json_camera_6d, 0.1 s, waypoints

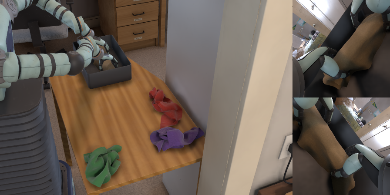R -192 -140 1842, 0 77 63, 85 -34 41, 50, tips 14 8 105, 17 71 105, 3 70 105. L -239 -224 1941, 0 78 63, -99 10 -12, 36, tips 12 -16 104, 18 -68 105, 3 -62 105. Base. Camera 1877, 0 -78 -63
{"right": {"position": [-0.192, -0.140, 1.842], "rotation": [-0.531, -0.536, 0.656, 0.847, -0.337, 0.411], "gripper": 0.050, "thumb": [0.014, 0.008, 0.105], "index": [0.017, 0.071, 0.105], "middle": [0.003, 0.070, 0.105]}, "left": {"position": [-0.239, -0.224, 1.941], "rotation": [0.152, 0.620, -0.769, -0.988, 0.098, -0.116], "gripper": 0.036, "thumb": [0.012, -0.016, 0.104], "index": [0.018, -0.068, 0.105], "middle": [0.003, -0.062, 0.105]}, "base": [0.000, 0.000, 0.000]}

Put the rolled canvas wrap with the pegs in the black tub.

{"right": {"position": [-0.198, -0.135, 1.843], "rotation": [-0.535, -0.538, 0.651, 0.845, -0.337, 0.416], "gripper": 0.036, "thumb": [0.014, 0.033, 0.101], "index": [0.017, 0.054, 0.103], "middle": [0.004, 0.062, 0.104]}, "left": {"position": [-0.244, -0.218, 1.943], "rotation": [0.144, 0.623, -0.769, -0.990, 0.092, -0.110], "gripper": 0.022, "thumb": [0.014, -0.038, 0.099], "index": [0.018, -0.052, 0.102], "middle": [0.003, -0.058, 0.104]}, "base": [0.000, 0.000, 0.000]}
